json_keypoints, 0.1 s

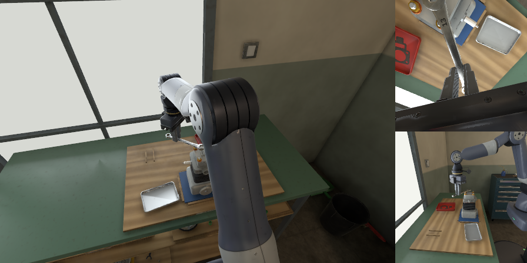R 574 84 254, -1 0 -100, -75 66 1, 12. Base. Camera 23 134 757, 73 -18 -65, -24 -97 0
{"arm": {"points": [576.1, 84.3, 374.1, 586.4, 73.1, 254.0, 562.5, 94.2, 254.2]}, "base": [0.0, 0.0, 0.000]}

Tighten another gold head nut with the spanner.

{"arm": {"points": [621.2, 50.7, 373.7, 625.2, 42.1, 253.7, 614.3, 58.8, 253.8]}, "base": [0.2, -0.1, 0.000]}
